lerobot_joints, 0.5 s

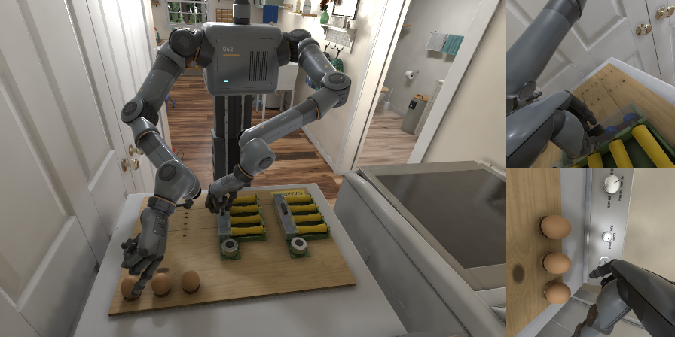R joints 31 41 -40 75 -5 -63 15, 684 -404 1036, 8 -77 -63, 98 18 -10, 71, tips 17 -13 122, 29 105 124, 6 44 75, -13 40 67. L joints 71 22 -89 84 88 -34 -23, 489 -161 992, 1 -2 -100, 6 100 -2, 19, tips 15 -30 123, 25 -67 126, 6 -63 123, -13 -42 57. Torso joints 852. Base. Camera 1093 -257 1546, -80 25 -55, 27 96 5
{"right_j1.pos": 30.7, "right_j2.pos": 40.8, "right_j3.pos": -40.4, "right_j4.pos": 74.7, "right_j5.pos": -4.6, "right_j6.pos": -62.6, "right_j7.pos": 15.5, "right_grip.pos": 74, "right_thumb_x.pos": 16.5, "right_thumb_y.pos": -13.3, "right_thumb_z.pos": 121.7, "right_index_x.pos": 29.0, "right_index_y.pos": 105.4, "right_index_z.pos": 123.7, "right_middle_x.pos": 5.6, "right_middle_y.pos": 44.0, "right_middle_z.pos": 75.1, "right_ring_x.pos": -13.1, "right_ring_y.pos": 40.3, "right_ring_z.pos": 66.7, "left_j1.pos": 71.1, "left_j2.pos": 21.8, "left_j3.pos": -88.8, "left_j4.pos": 84.5, "left_j5.pos": 88.5, "left_j6.pos": -34.2, "left_j7.pos": -23.3, "left_grip.pos": 19, "left_thumb_x.pos": 15.1, "left_thumb_y.pos": -29.8, "left_thumb_z.pos": 122.9, "left_index_x.pos": 25.3, "left_index_y.pos": -66.6, "left_index_z.pos": 126.0, "left_middle_x.pos": 5.6, "left_middle_y.pos": -63.1, "left_middle_z.pos": 123.2, "left_ring_x.pos": -13.5, "left_ring_y.pos": -42.3, "left_ring_z.pos": 57.1, "t1.pos": 852.3, "forward.pos": 0.0, "left.pos": 0.0, "turn_left.pos": 0.0}

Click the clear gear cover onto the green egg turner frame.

{"right_j1.pos": 30.7, "right_j2.pos": 40.7, "right_j3.pos": -40.5, "right_j4.pos": 74.8, "right_j5.pos": -4.7, "right_j6.pos": -62.9, "right_j7.pos": 15.5, "right_grip.pos": 62, "right_thumb_x.pos": 16.6, "right_thumb_y.pos": -3.6, "right_thumb_z.pos": 123.8, "right_index_x.pos": 28.0, "right_index_y.pos": 95.7, "right_index_z.pos": 124.8, "right_middle_x.pos": 5.6, "right_middle_y.pos": 44.2, "right_middle_z.pos": 75.6, "right_ring_x.pos": -13.3, "right_ring_y.pos": 40.2, "right_ring_z.pos": 66.8, "left_j1.pos": 72.1, "left_j2.pos": 26.0, "left_j3.pos": -88.0, "left_j4.pos": 89.4, "left_j5.pos": 88.5, "left_j6.pos": -35.2, "left_j7.pos": -22.0, "left_grip.pos": 26, "left_thumb_x.pos": 16.9, "left_thumb_y.pos": -26.0, "left_thumb_z.pos": 123.8, "left_index_x.pos": 25.3, "left_index_y.pos": -68.0, "left_index_z.pos": 124.9, "left_middle_x.pos": 5.6, "left_middle_y.pos": -66.4, "left_middle_z.pos": 123.7, "left_ring_x.pos": -13.3, "left_ring_y.pos": -40.6, "left_ring_z.pos": 65.8, "t1.pos": 852.3, "forward.pos": 0.0, "left.pos": 0.0, "turn_left.pos": 0.0}
